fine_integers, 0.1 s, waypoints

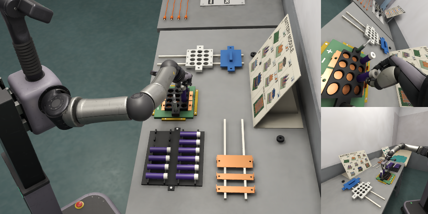R 578 -143 91, -1 1 -100, 94 34 0, 9, tips 13 24 105, 13 54 105, 6 38 52, -8 36 47. Base. Camera -195 -1310 1263, 36 65 -67, 82 -56 -9
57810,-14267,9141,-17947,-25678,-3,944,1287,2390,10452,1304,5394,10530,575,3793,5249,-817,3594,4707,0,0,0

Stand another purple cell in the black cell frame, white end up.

57825,-14280,7898,-17956,-25680,5,0,1391,3264,10211,1439,4430,10245,576,3796,5242,-813,3503,4788,-6,-60,7
